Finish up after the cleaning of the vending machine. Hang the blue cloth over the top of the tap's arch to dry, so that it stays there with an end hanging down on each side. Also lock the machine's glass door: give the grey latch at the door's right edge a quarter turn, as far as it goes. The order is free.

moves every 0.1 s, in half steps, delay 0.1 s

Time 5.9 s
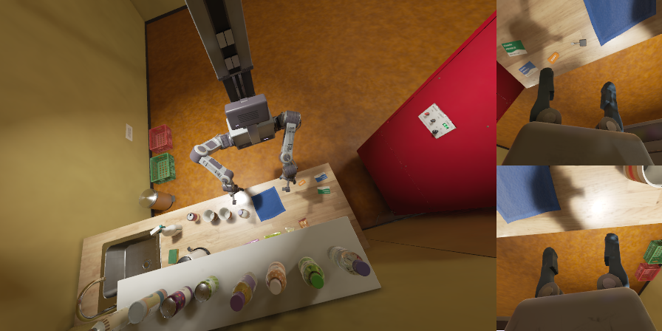C567 R430779305502600499409502459072e393699347 L516758317498600498408499540072e524691383

hold
R500496500 L500496500
R500484500e500484500 L500484500e500484500
R500466500e500466500 L500466500e500466500
R500448500e500450500 L500448500e500450500
R500434500e502440504 L500434500e497442503
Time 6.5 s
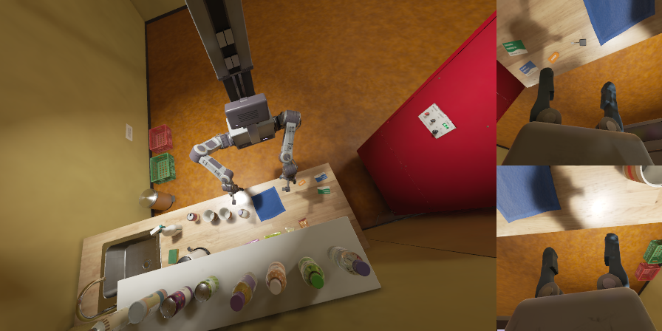C567 R430776305502600499409502459072e393697347 L516755318498600498408499540072e524689383

R500436500e500440503 L500436500e499442501
R500436500e500440503 L500438500e499442501
R500440500e500442500 L500440500e500442500
R500442500e500442500 L500442500e500442500
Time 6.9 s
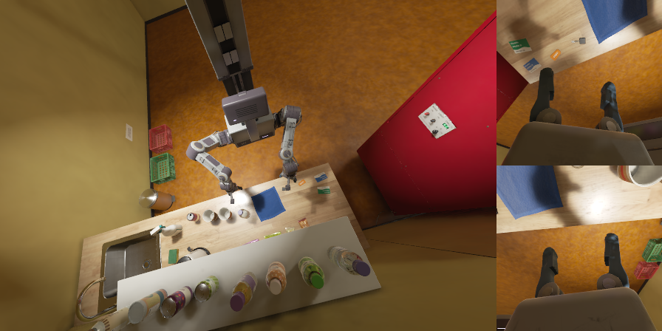C567 R430766305502600499409502459072e393688347 L516745317498600498408499540072e523680383

R500442500e500442500 L500442500e500442500
R500444500e501444499 L500444500e500442500
R500450500e500446497 L500450500e501444499
R500462500e500454494 L500462500e503450497
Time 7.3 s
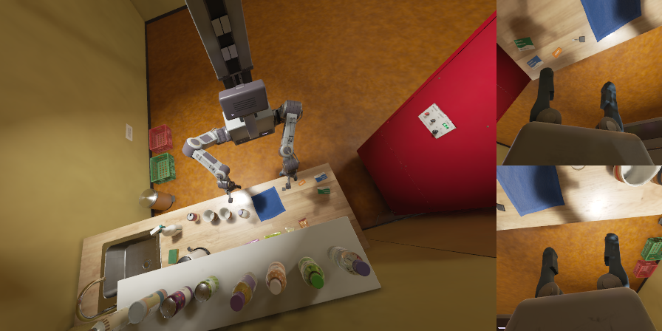C567 R430757305502600499409502459072e393679347 L516736317498600498408499540072e523671383

L500478500
hold
hold
R500498500
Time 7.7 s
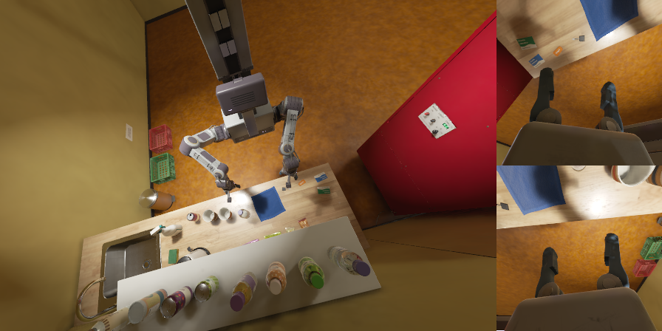C567 R430752305502600499409502459072e393673346 L516731317498600498408499540072e524665383

hold
hold
R523522504494490492480
R547546507486480485500
R572572513480468477500
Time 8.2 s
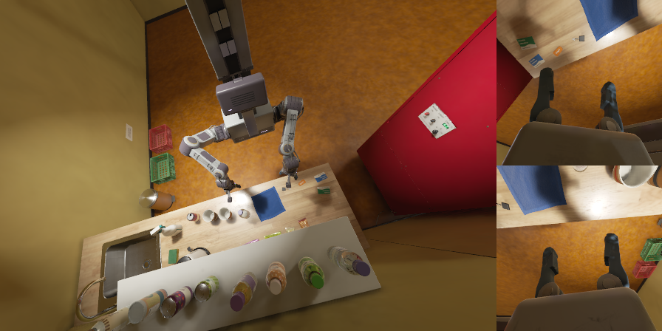C567 R431754305504600498410503457069e393673346 L516731317498600498408499540072e524665383

R586584515476462470500
R597592517474458466500
R602596518471456463500
R603598520471456463500
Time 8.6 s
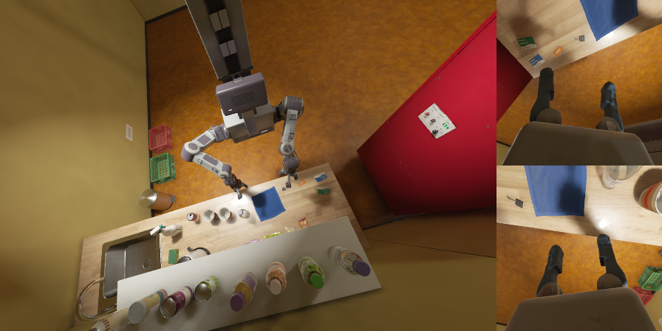C567 R445767307520597488422508438052e392679341 L516731317498600498408499540072e524665383

R602596521471456463500
R602596521471456463500
R600596523471456463500
R600596523471456463500
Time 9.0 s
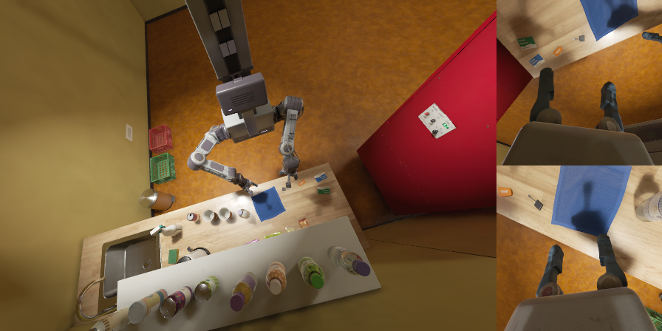C567 R461783310541589481441510420052e395690332 L516731317498600498408499540072e524665383

R599596521471456463500
R597598520470456465500
R593602519471458466500
R586606515477466472500
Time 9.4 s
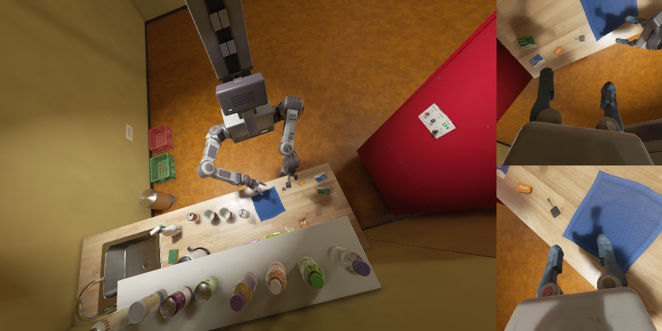C567 R475796313559578481461507408052e402707325 L516731317498600498408499540072e524665383

R574608510482474478500
R558600504
R543586500
R524558500
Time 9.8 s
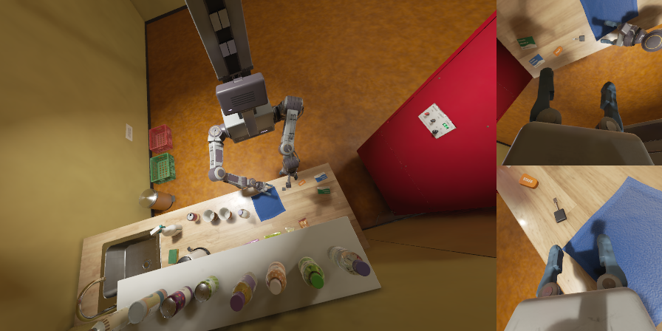C567 R489815314572568484478500403052e411727324 L516731317498600498408499540072e524665383

R513532501
hold
hold
hold
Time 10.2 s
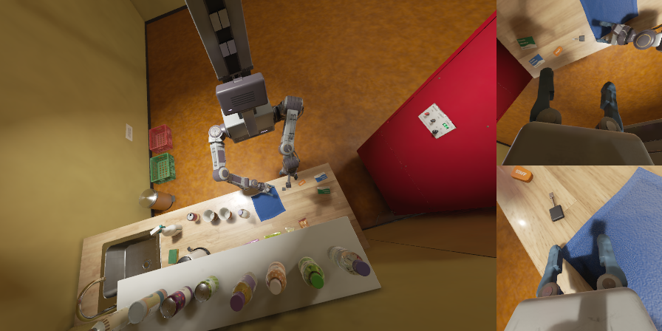C567 R491820314572567484478500402052e415734326 L516731317498600498408499540072e524665383

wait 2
R500504500
R499508501
R499512501
R499514501
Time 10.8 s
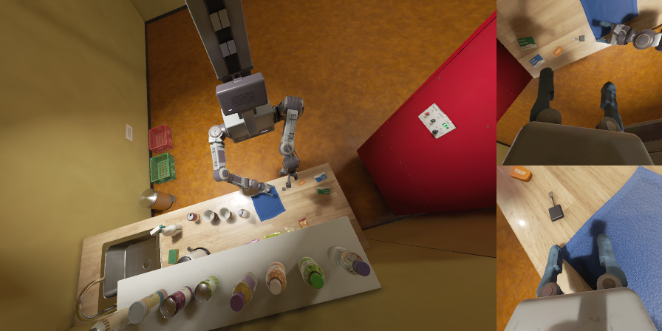C567 R491821314572567483478500402052e415735326 L516731317498600498408499540072e524665383

R499514501
R499514501
R499514501
R499514501
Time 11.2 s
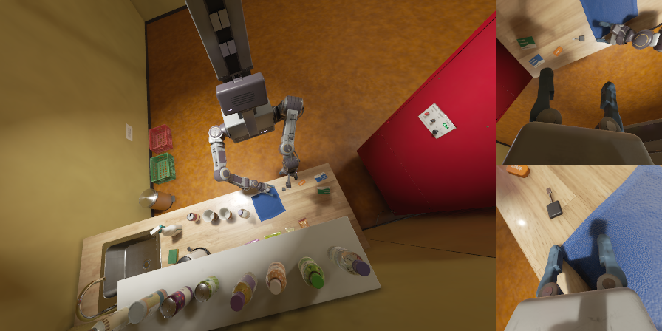C567 R491823314572567484478500402052e415737326 L516731317498600498408499540072e524665383

R500514500
R500500500
hold
hold
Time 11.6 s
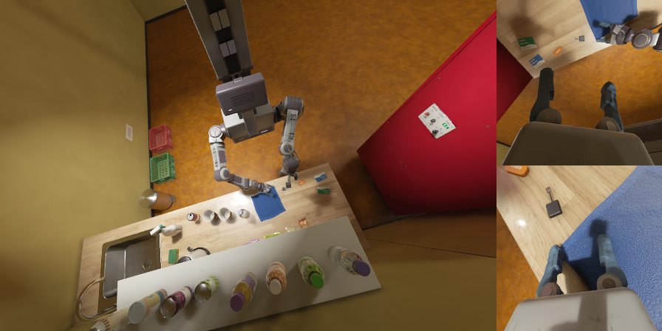C567 R491823314573567484478500402052e415737327 L516731317498600498408499540072e524665383

R500500500500500500500
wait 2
R499504501500500500460
R499506501500500500490
R499506501500500500490
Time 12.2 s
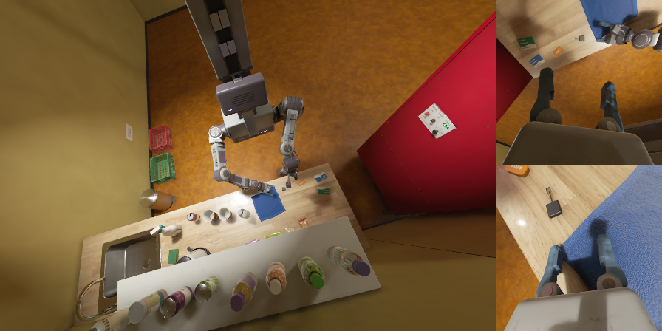C567 R491823314573567484478500402052e415737326 L516731317498600498408499540072e524665383

R499504501500500500490
R499504501501500501490
R499504501501500501490
R500506500501500501490
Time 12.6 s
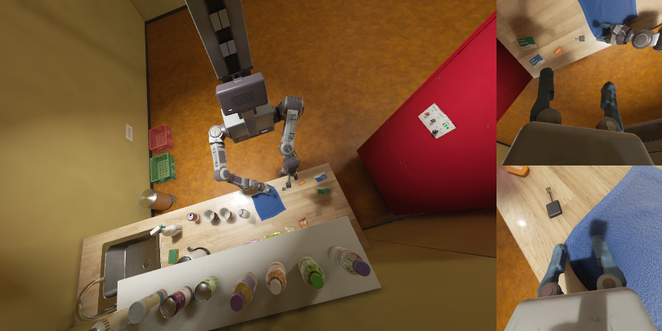C567 R491823314573566483478500402036e415737327 L516731317498600498408499540072e524665383

R500504500500500500490
R500504503500500500490
R500504503500500500490
R499504501500500500491
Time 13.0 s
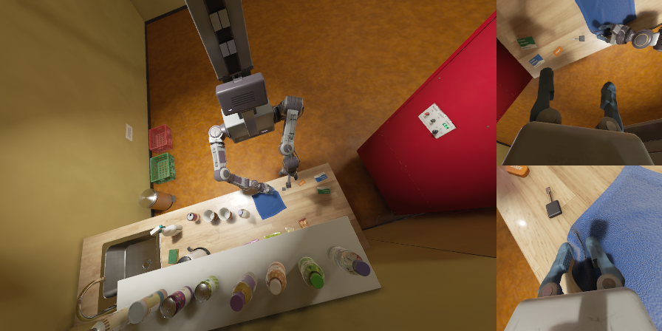C567 R491823314573566484478500402018e415737327 L516731317498600498408499540072e524665383

R500504500500500500494
hold
hold
hold
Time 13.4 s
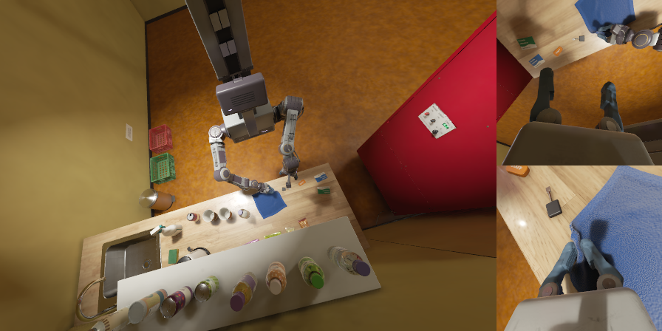C567 R491824314573566484478500402005e415738327 L516731317498600498408499540072e524665383

R498474496500504500500
R495442490500508500500
R493404483500514500500
R492380479499516499500
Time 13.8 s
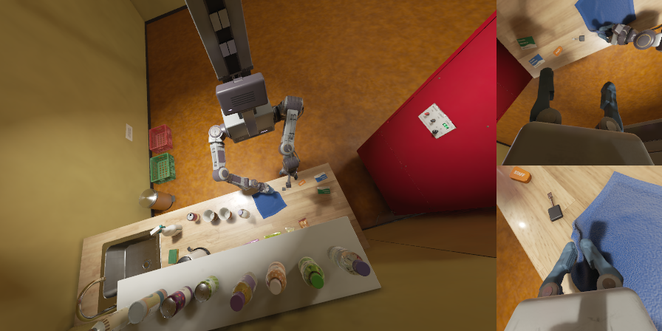C567 R490819314573566482475500403005e414735326 L516731318498600498408499540072e524665383

R492366479499518499500
R492360479499518499500
R492358479499518499500
R492356476499518499500
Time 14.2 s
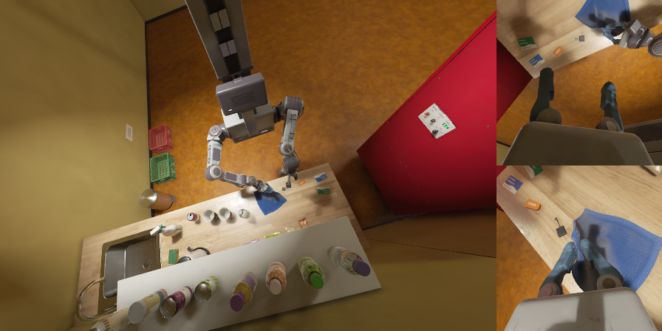C567 R489801311571566475467500406005e408720324 L516731317498600498408499540072e524665383

R490356478499518499500
R490356478499518499500
R489356477499520499500
R484356475499520499500
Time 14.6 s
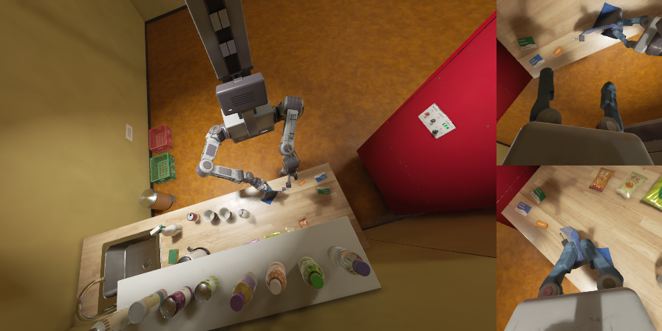C567 R487776307568565467457499410005e402703326 L516731317498600498408499540072e524665383

R480358474499520499500
R476358473499520499500
R470360473499522499500
R463360472499524499500
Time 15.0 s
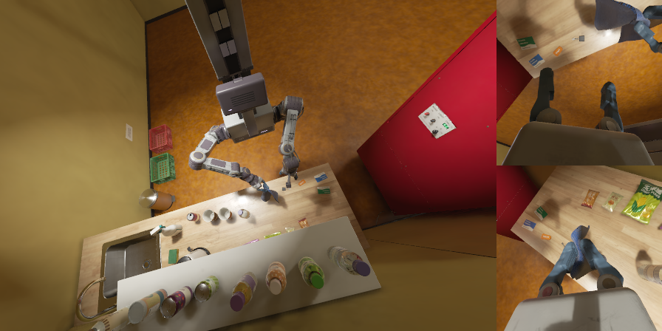C567 R484756303566564460449499414005e397689333 L516731317498600498408499540072e524665383

R456364471499524499500
R450364472499524499500
R444368469499526499500
R439370469499526499500
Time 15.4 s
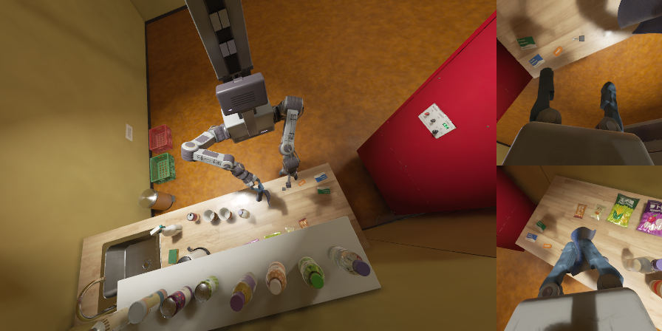C567 R477732298560563451437499422005e391679342 L516731317498600498408499540072e524665383

R432376466499526499500
R421382462497526497500
R410392457497528497500
R400404453497528497500e458496535
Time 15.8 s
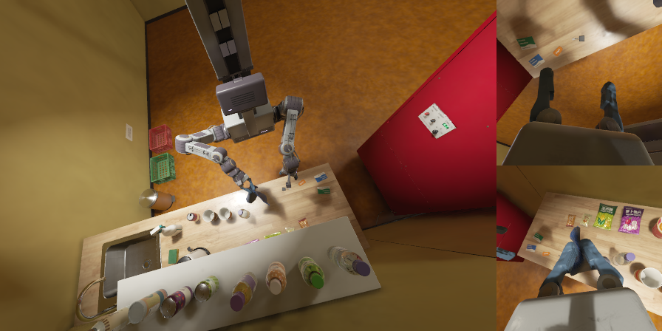C567 R466713293553562442427499431005e385673350 L516731317498600498408499540072e524665383

R390420449499526499500e456510525
R382434446499524499500e456518517
R374452443499524499500e454530507
R371464441499524499500e455532505
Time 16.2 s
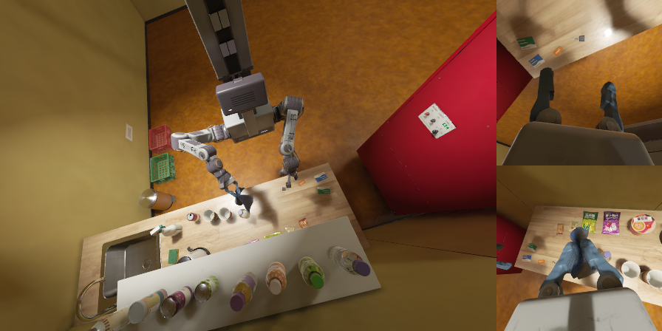C567 R451701286547561436420499440005e378674355 L516731317498600498408499540072e524665383

R366478439499522499500
R366486439499522499500
R374492443499520499500
R391494451499518499500
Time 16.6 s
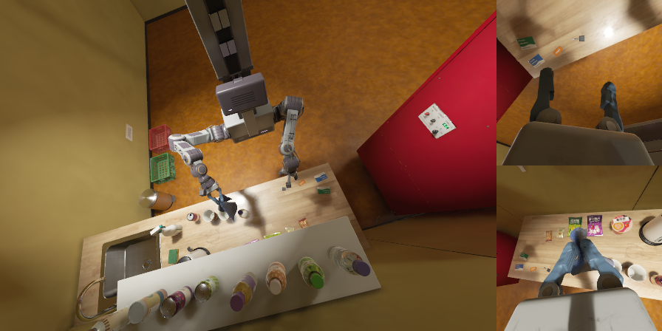C567 R428696276539559429413499451005e371679356 L516731317498600498408499540072e524665383

R423496466
R458498481500508500500
hold
hold
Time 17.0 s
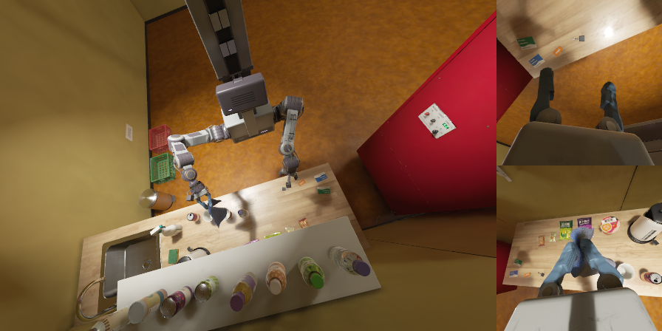C567 R417696271535559427410500457005e368681357 L516731317498600498408499540072e524665383

hold
hold
hold
hold
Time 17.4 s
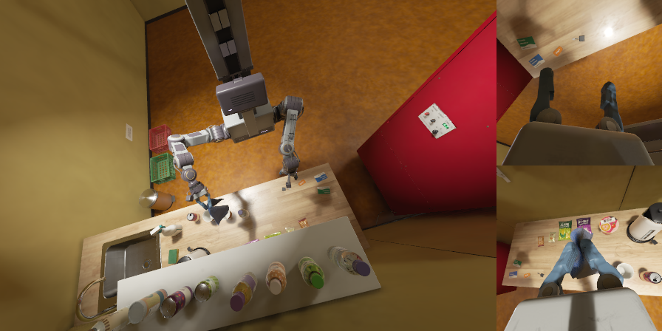C567 R416696271534559427410500457005e368681357 L516731317498600498408499540072e524665383

hold
hold
hold
hold
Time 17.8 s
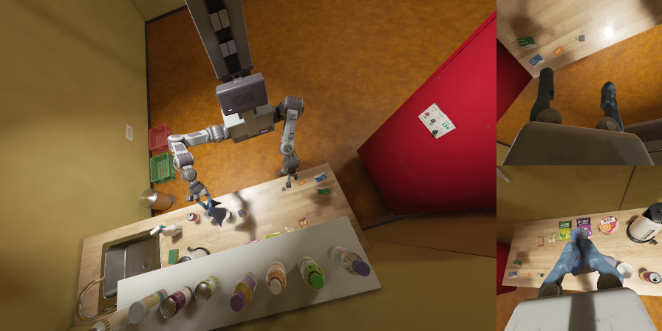C567 R416696271534559427410500457005e368681357 L516731317498600498408499540072e524665383

hold
hold
hold
hold
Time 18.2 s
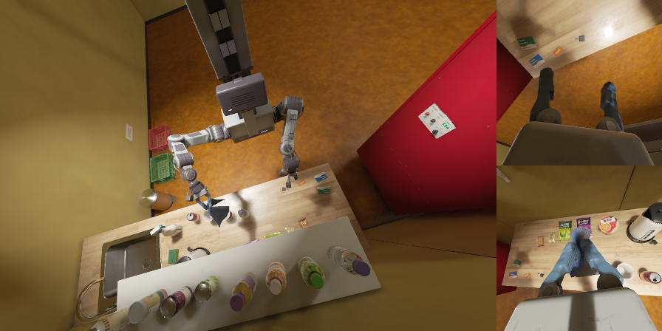C567 R416696271534559427410500457005e368681357 L516731317498600498408499540072e524665383

hold
hold
hold
hold
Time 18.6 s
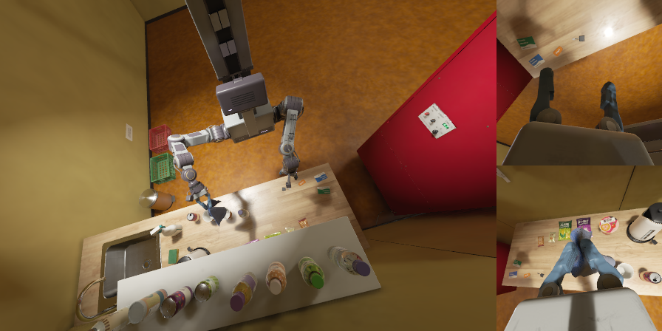C567 R416696271534559427410500457005e368681357 L516731317498600498408499540072e524665383

hold
hold
B500498500
B501495500
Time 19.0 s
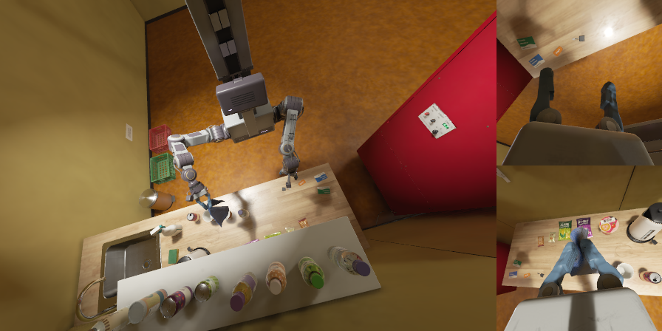C567 R416696271534559427410500457005e368681357 L516731317498600498408499540072e524665383

B501490500
B502484500
B502479500
B502475500
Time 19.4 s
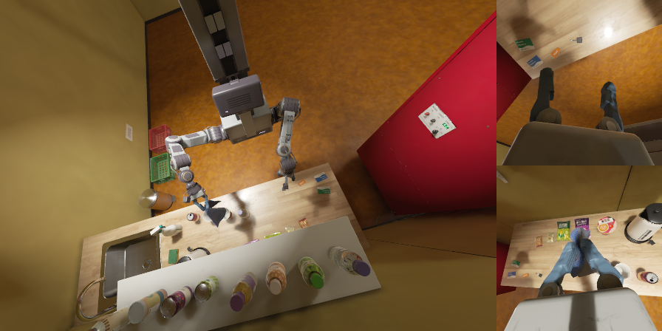C567 R412696269534559427409500457005e364681356 L512731316498600498408499540072e520665381

B503471500
B504467500
B504462500
B504458500
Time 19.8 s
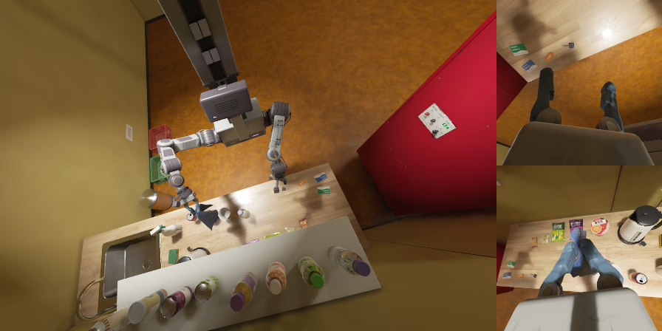C567 R399696264534559427409500457005e353681351 L500731311498600498408499540072e509665377

B505454500
B506450500
B506446500
B506443500
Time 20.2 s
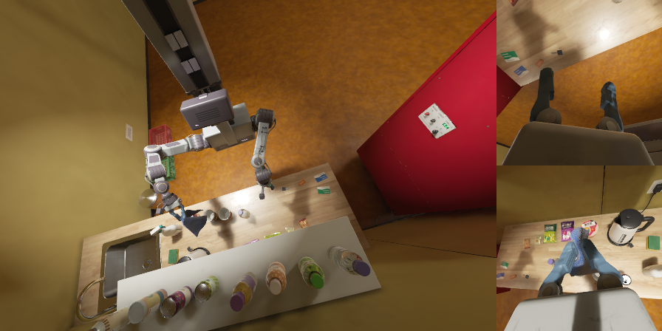C567 R383696258534559427410500457005e335681344 L483731305498600498408499540072e491665370

B506441500
B506438500
B507435500
B507432500
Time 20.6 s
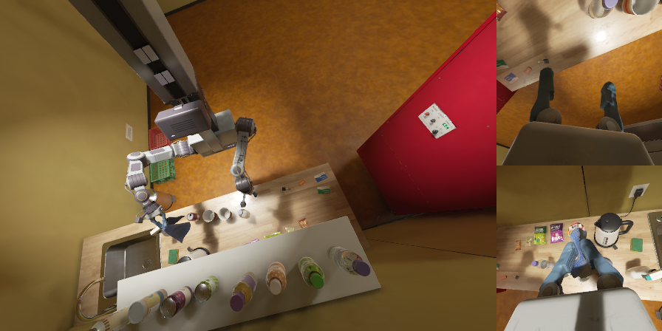C567 R356696248534559427410500457005e311681335 L456731294498600498408499540072e467665361

B508430500
B508428500
B508427500
B508426500
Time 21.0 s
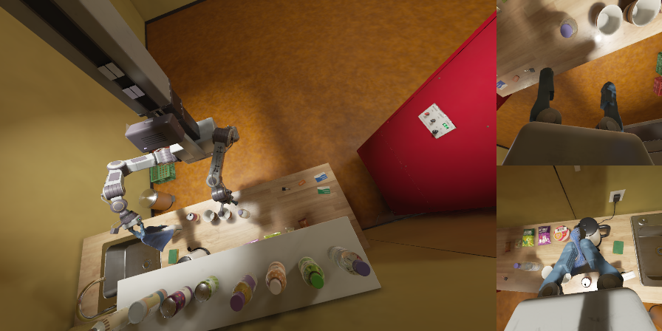C567 R328696237534559427410500457005e283681324 L428731283498600498408499540072e439665350

B508425500
B508424500
B508423500
B508423500
